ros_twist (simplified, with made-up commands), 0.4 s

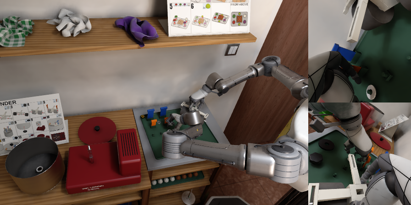R 610 -138 937, -5 2 -100, 48 88 0, 18, tips 15 28 133, 17 77 135, 7 48 68, -11 46 60. L 655 46 863, 21 37 -91, -86 50 0, 25, tips 14 -22 134, 16 -80 136, 7 -47 81, -11 -44 72. Base. Camera 176 842 1915, 46 -58 -67, -74 -67 7

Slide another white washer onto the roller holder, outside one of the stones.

right_twist: {linear: {x: 0.005, y: -0.001, z: 0.000}, angular: {x: 0.00, y: 0.00, z: -0.81}}
right_gripper: {position: 0.004}
right_thumb: {thumb_x: 0.000, thumb_y: 0.000, thumb_z: -0.002}
right_index: {index_x: 0.000, index_y: 0.000, index_z: 0.000}
right_middle: {middle_x: 0.000, middle_y: 0.000, middle_z: 0.000}
right_ring: {ring_x: 0.000, ring_y: 0.000, ring_z: 0.000}
left_twist: {linear: {x: 0.000, y: 0.000, z: 0.000}, angular: {x: 0.00, y: 0.00, z: 0.00}}
left_gripper: {position: 0.025}
left_thumb: {thumb_x: 0.000, thumb_y: 0.000, thumb_z: 0.000}
left_index: {index_x: 0.000, index_y: 0.000, index_z: 0.000}
left_middle: {middle_x: 0.000, middle_y: 0.000, middle_z: 0.000}
left_ring: {ring_x: 0.000, ring_y: 0.000, ring_z: 0.000}
cmd_vel: {linear: {x: 0.000, y: 0.000}, angular: {z: 0.000}}
